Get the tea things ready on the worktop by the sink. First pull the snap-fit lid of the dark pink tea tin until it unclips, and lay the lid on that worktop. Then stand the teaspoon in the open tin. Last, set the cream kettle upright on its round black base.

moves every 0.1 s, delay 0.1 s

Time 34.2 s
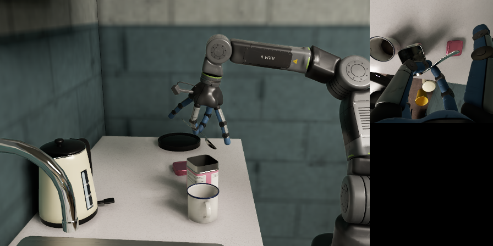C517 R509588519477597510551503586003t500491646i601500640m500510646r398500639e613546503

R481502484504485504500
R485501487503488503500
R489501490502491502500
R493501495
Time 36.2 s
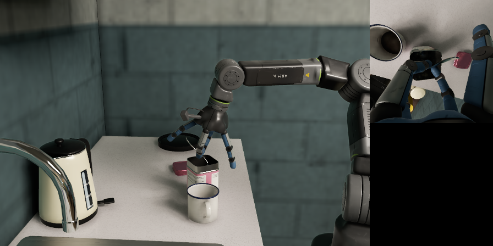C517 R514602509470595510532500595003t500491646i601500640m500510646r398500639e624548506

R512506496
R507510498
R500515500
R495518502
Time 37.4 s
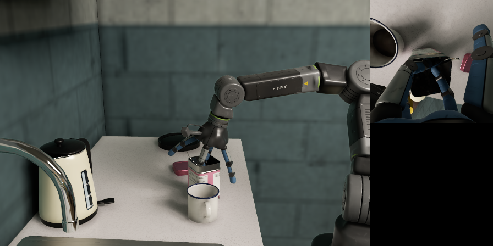C517 R513614509470595509532501595003t500491646i601500640m501509646r398500639e623549507

hold
R500504500501500501500
R500503501502500503500m498496498r501500500
R500503501502500505500
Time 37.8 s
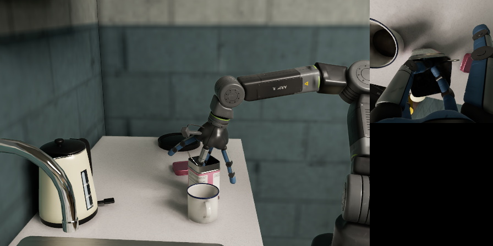C517 R513614509470595510532500595002t500492646i601500640m501509646r398500639e623550507

R500503501502500505500
R500504501502500505500
R500504501502500505500
R500504501502500505500
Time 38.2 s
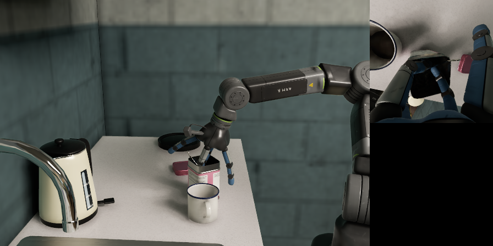C517 R512614509464592512532500595002t500492646i601500640m501509646r399500639e626550507

R500504501502500505500
R500504501502500505500
R500504501502500505500
R500504501502500505500m497495497
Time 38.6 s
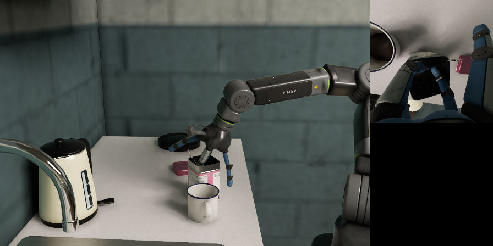C517 R512614510458590514532501595002t500492646i601500640m501509646r399500639e629550506

R500504501502499505500
R500504501502499505500
R500504501503500505500
R500505501503500505500
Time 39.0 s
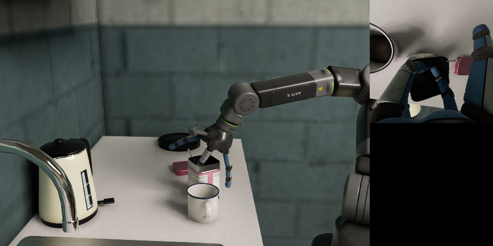C517 R511613510452586516531500595001t500492646i601500640m500509646r399500639e632551506

R500505501502500505500
R500505501502500505500
R500505501502500504500
R500505501502500503500
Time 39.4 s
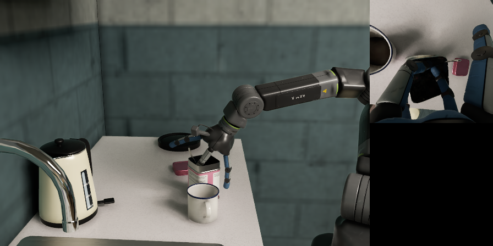C517 R511613510447583517532500595001t500492646i601500640m500509646r399500639e634551505

hold
hold
hold
R501504500t500501500m499497499
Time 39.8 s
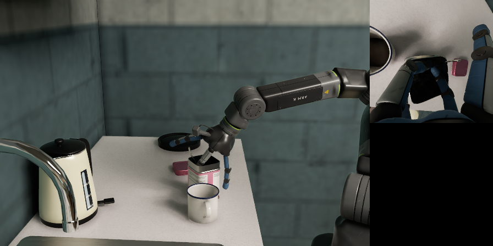C517 R511613510446582518531500595001t500492646i601500640m500509646r399500639e636551505

R501503500t500499500m500501500
hold
R500502501t500498500m500502500
Rt500497500m500503500
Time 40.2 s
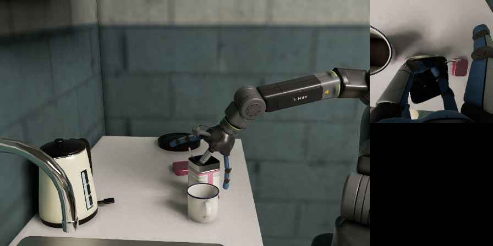C517 R511613510446582518531500595002t500492646i601500640m500509647r399500639e636551505

Rt500495500m499504499
Rm499505500
R501503500t500494501m499507500
Rt500493503m499508502
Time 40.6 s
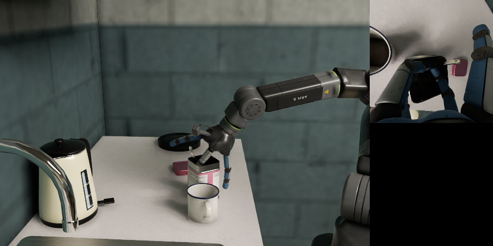C517 R511613510446582518531500595000t500492644i601500640m501508645r399500639e636551505

Rt500492503m499510502
Rt500491503m498511503
Rt500490504m498512504
Rm498514505
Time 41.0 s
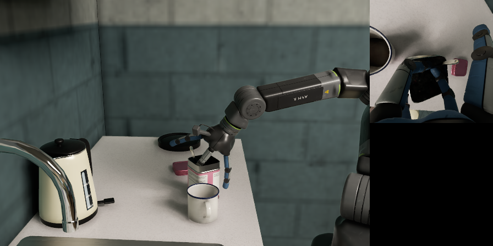C517 R511613510446582518531500595001t500491644i601500640m501508644r399500639e636551505

Rt500489504m498515505
Rt500489504m498516505
Rt500488504m497517505
Rm497518506
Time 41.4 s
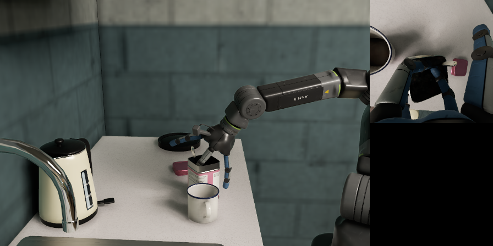C517 R511612510446582518531500595002t500490644i601500640m501508644r399500639e636551505

Rt500488504m497519506
Rt500487505m497521507
Rm497522507
Rt500486505m497523507
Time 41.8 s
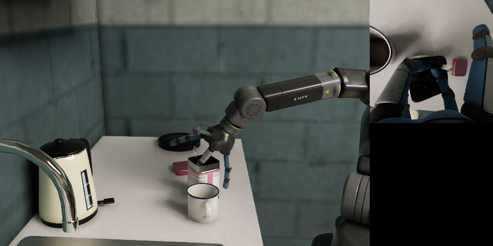C517 R511612510445582518531500595003t500489645i601500640m500509644r399500639e636551505

hold
Rm497524507
Rt500486505m497525507
R502503500t500485505m497526507
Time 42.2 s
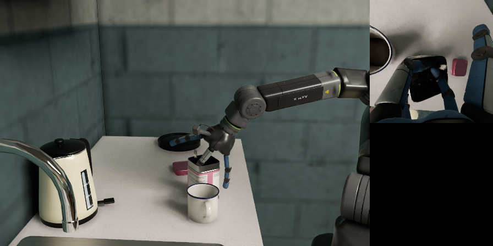C517 R511612510445582518531500595004t500489645i601500640m500509645r399500639e636551505

R504500499m497526506
R506496498m498526506
R508492498t500486504
R507493499m499520504
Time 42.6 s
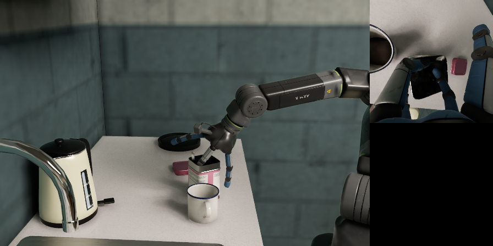C517 R512611510446582518531500595020t500484647i601500640m498520648r399500639e638551505

R505495499t500491503m500516503
Rt500503499i513500491m502494497r488500491
R501500500t500507497i508500495m502486495r492500495
Rt500508497i501500499m502485495r498500499
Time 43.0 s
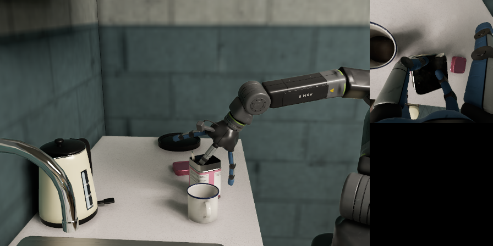C517 R514609509446582518531500595020t500484647i609500634m499520647r391500634e639552504

Ri499500500r504500503
R500500500t500498501i503500497m500501501r499500500
Rt500497502i508500493m500503502r492500494
Rt500498501
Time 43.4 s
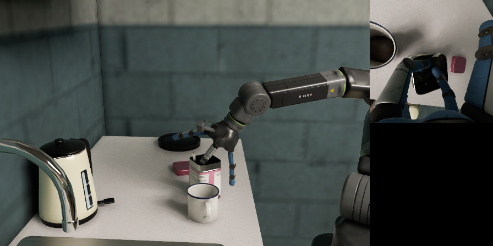C517 R514609510446582518531500595012t500486646i610500632m500514646r390500633e639552504

hold
R503495499
R508488498
R513479497
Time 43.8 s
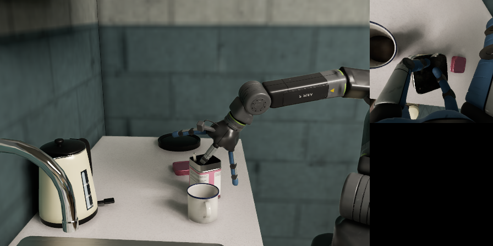C517 R515608509446582518531499595013t500486646i614500629m500515647r386500630e640552504

R517472496
R514465494
R507458490500499501500
R490464482500497502500
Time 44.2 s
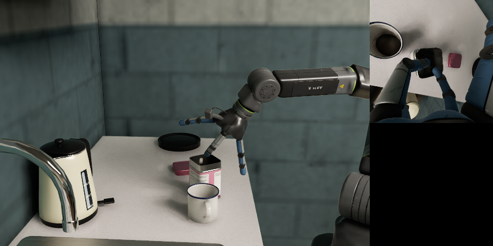C517 R519596507445582518531500595013t500486646i614500629m500515647r386500629e645554503

R471477473499495504500
R455490467499493505500
R449496464499493506500
R447497465499493506500
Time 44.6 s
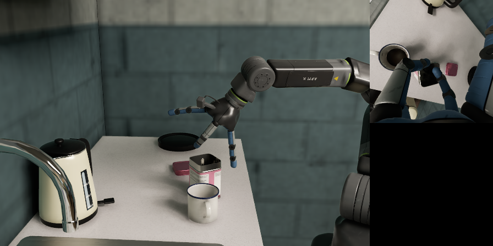C517 R506590496440579513524502597013t500486646i614500629m500515647r386500629e634548502

R446498468499494506500
R444498472499495507500
R442498476499496507500
R440498482499497507500e451492489
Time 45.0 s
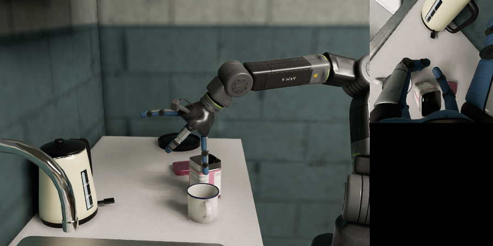C517 R486589486434574508518505598013t500486646i614500629m500515647r386500629e618542498

R438498487498499507500
R437498492498500507500
R437498495498501507500
R440498498498502506500
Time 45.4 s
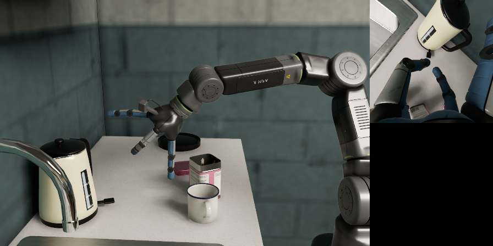C517 R464588482428569506516508598013t500486646i614500629m500515647r386500629e599542495

R445499499498502506500
R456500500498502505500
R467501501499502504500
R479501501
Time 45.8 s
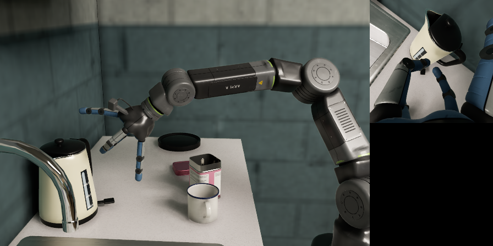C517 R448587481424565506518511598013t500486646i614500629m500515647r386500629e586546495

hold
hold
hold
hold
Rt500494500m500506500
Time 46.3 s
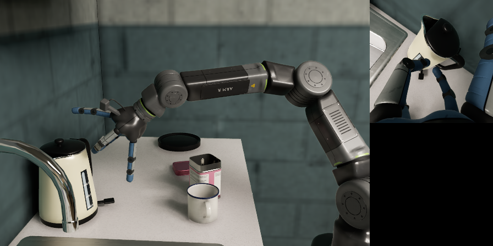C517 R444587481424564507519512598013t500486646i614500629m500515647r386500629e582548495

Rt500490500m500509499
Rt500485501m500514500
Rt500484500m500516500
Rt500483500m500518501
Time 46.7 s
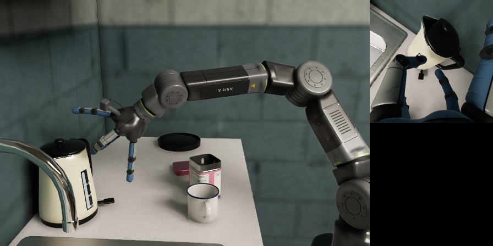C517 R444587481424564507519512598042t500470647i614500629m500528646r386500629e582548495

Rt500482499m500521500
Rt500486500m500516500
Rt500484500m500517500
Rt500481500m500520500
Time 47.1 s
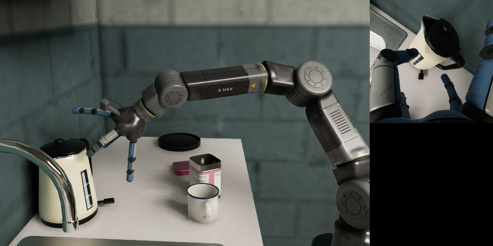C517 R444587481424564507519512598079t500452647i614500629m500547647r386500629e582548495

Rt500481500m500522500
Rt500481500m500520500
Rt500482500m500519499
Rt500486500m500515499
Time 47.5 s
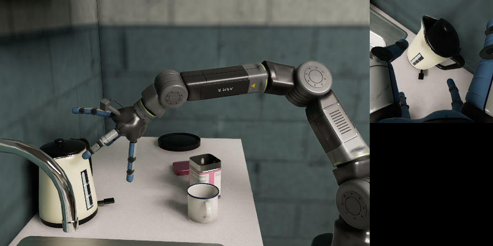C517 R444587481424564507519512598129t500427647i614500629m500572647r386500629e582548495

hold
Rt500497500m500506500
Rt500498500
hold
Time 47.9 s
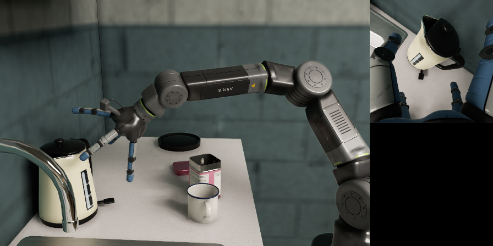C517 R444587481424564507519512598150t500416647i614500629m500586646r386500629e582548495

Rt500498500
R497501500t500503500m500495500
R491504501t500506502i499500501m500491503
R483508502t500500499i501500500m500500499e484508499
R477512502t500501500m500498500e478512499
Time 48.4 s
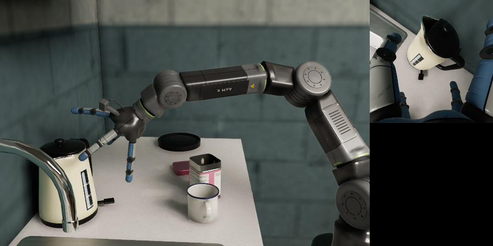C517 R443588481424564507519512598148t500418648i614500629m500582648r386500629e581549495

R473514502t500510502i496500503m500484503r502500502e474515499
R471515502t500501500i499500501m500501500r500500499e472518499
R471516503i501500499m500505498e472519498
R471516502t500495498m500508497
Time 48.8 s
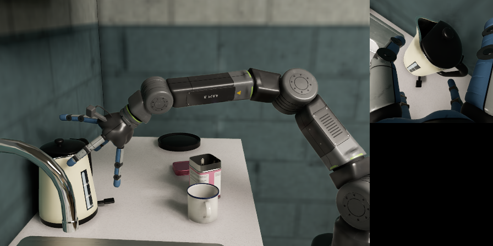C517 R434592482424564507519512598135t500423649i612500631m500574649r386500630e572554495

R473515502r498500498
R477512501r498500498
R483509501
R491505501
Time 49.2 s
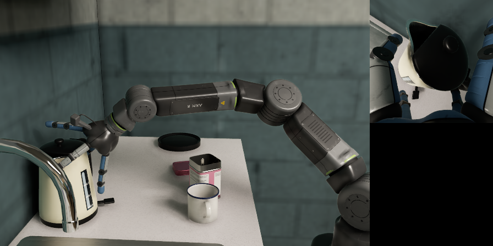C517 R424598483424564507519512598147t500418647i615500629m500582647r390500633e562561494

Rr495500496
hold
Rr496500496
R500500500r497500497
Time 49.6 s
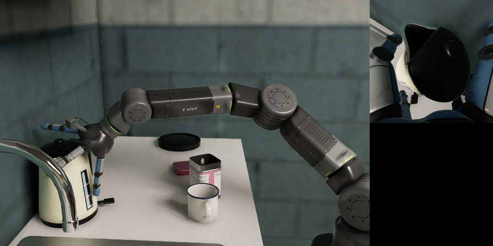C517 R422599483424564507519512598148t500418647i615500629m500582647r388500631e560563494

Rt500505500m500495500
hold
Rt500504500m500495500
Rt500503500m500495500
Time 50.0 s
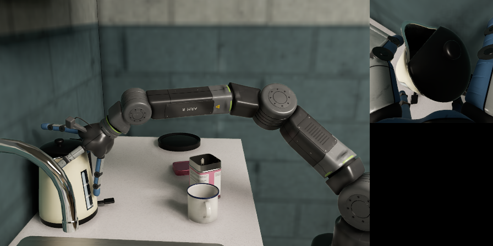C517 R422599483424564507519512598138t500423647i615500629m500577647r389500632e560563494

Rm500495500
Rt500502500m500495500
Rt500503500m500495500
Rt500503500m500495500
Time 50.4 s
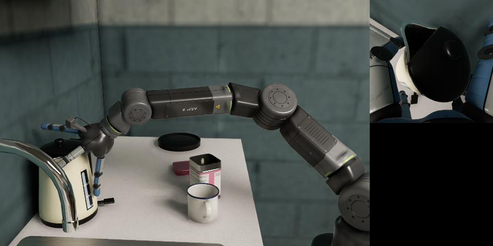C517 R422599483424564507519512598131t500425647i615500629m500572647r389500632e560563494

Rt500503500m500501500
Rt500503500m500501500
Rt500503500
Rt500503500
Rt500503500
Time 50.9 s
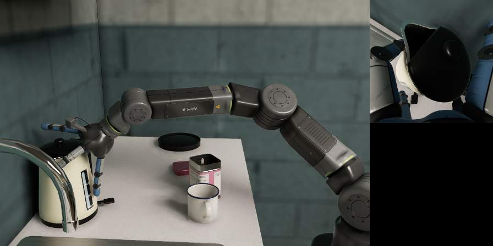C517 R422599483424564507519512598125t500431647i615500629m500572646r388500632e560563494

Rt500503500
hold
Rt500505501i499500501m500488502r498500498
Rt500515501i494500505m500473501r501500500
Rt500525499m500459497r504500503
Rt500526498i494500505m500460496r505500504
Rt500527498i494500505m500459496r504500503
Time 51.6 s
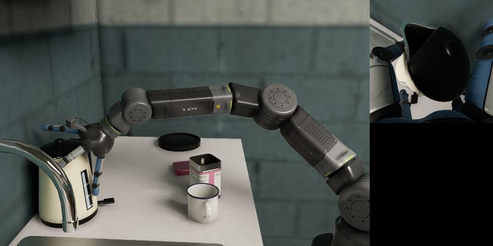C517 R422599483424564507519512598119t500434647i611500632m500569647r393500635e560563494

Ri494500505r503500502
Ri493500505
Ri494500504
hold
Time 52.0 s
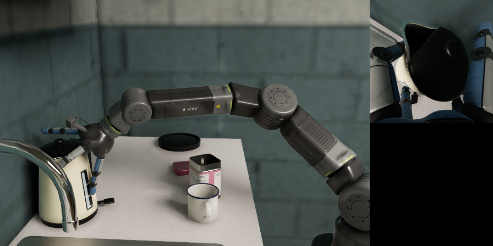C517 R422599483424564507519512598118t500434647i604500638m500568647r400500641e560563494

R500498500i496500502r499500499
R503491501
R505484502i496500502
R506478503i495500502
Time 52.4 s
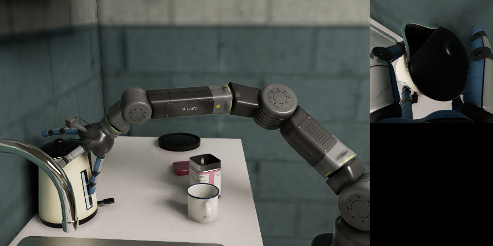C517 R423598483424565507519511598118t500434647i598500642m499568647r402500642e561563494

R505477501i495500502m505459496
R504479500i495500502m509459496
hold
hold
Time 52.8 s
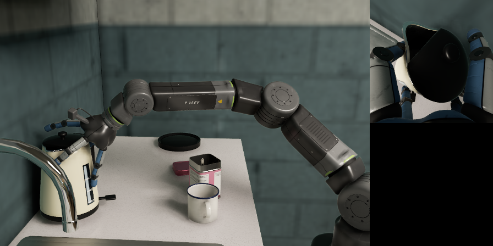C517 R424593484424565507519512597118t500435647i592500644m495568647r401499641e562562494

R501495500i498500501m510459496
hold
hold
R501496500501500501500
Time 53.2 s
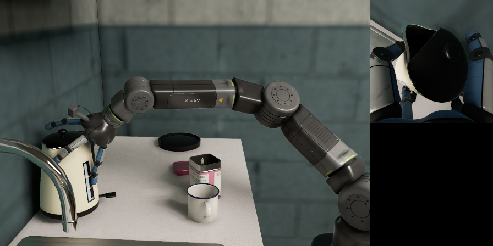C517 R424592484424565506519512597118t500435647i590500645m496568647r402500642e562562494

hold
R501495500m510459496
hold
hold
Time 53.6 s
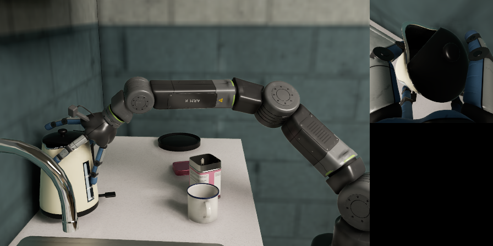C517 R424592484424564507519512598118t500435647i590500645m497568647r402500642e562562494

hold
R506496508501501501500e506495500
R511495517501503501500t499527497m510460495e511492503
R517494531501506501500e518489507
